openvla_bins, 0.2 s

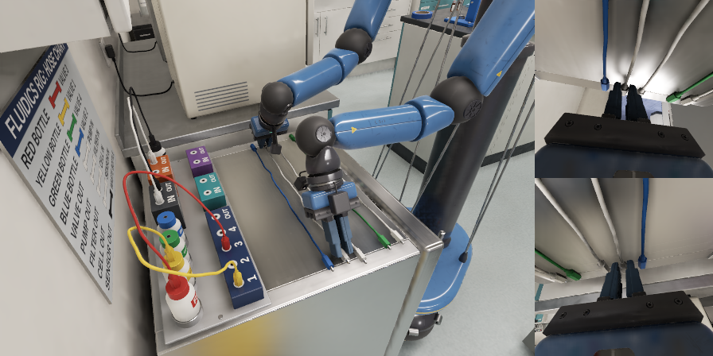R -9 -108 942, -14 35 93, -94 25 -24, 13. L 144 136 614, 24 97 9, 93 -26 26, 13. Base. Camera 517, -7 -79 -62

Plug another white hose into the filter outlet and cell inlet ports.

125 118 118 108 136 139 1 122 114 123 140 108 133 1 128 128 128
